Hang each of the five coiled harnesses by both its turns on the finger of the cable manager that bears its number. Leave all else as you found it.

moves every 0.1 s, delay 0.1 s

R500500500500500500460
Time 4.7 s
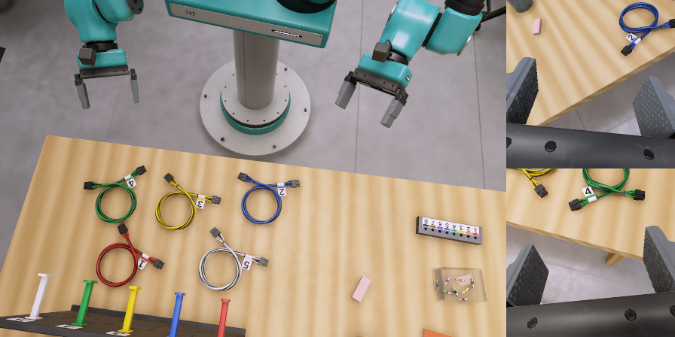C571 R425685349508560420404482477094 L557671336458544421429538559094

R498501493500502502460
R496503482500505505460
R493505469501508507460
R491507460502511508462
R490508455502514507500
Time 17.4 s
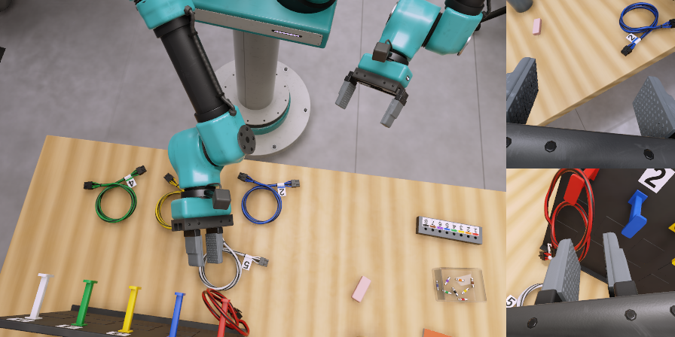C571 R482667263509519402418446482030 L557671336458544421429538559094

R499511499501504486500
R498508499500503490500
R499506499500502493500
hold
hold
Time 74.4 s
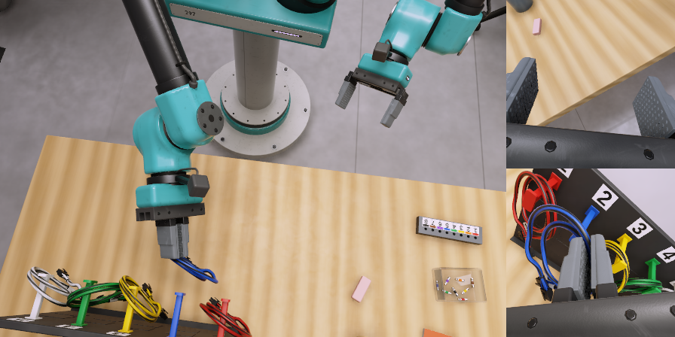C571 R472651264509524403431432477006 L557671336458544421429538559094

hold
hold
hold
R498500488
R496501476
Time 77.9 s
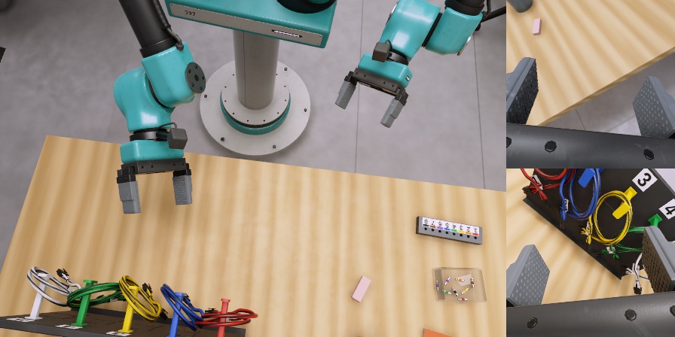C571 R463657285513529405433432470094 L557671336458544421429538559094

hold
hold
hold
hold
hold
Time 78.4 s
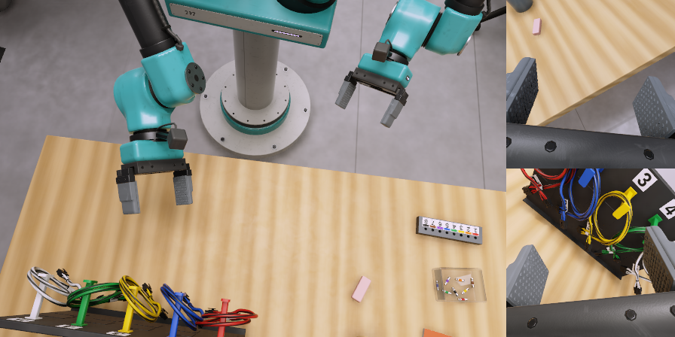C571 R463657285513530405433433470094 L557671336458544421429538559094

hold
hold
hold
hold
hold
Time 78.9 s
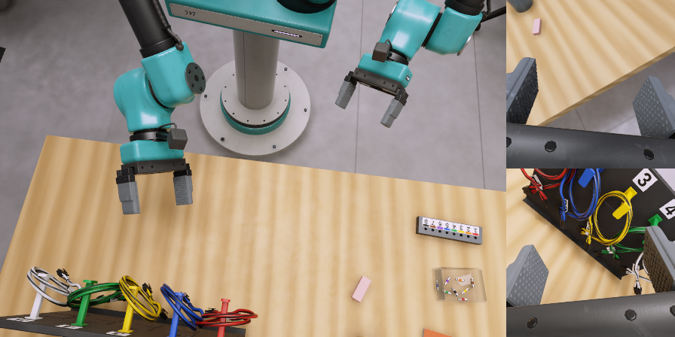C571 R463657285513530405433433470094 L557671336458544421429538559094

done
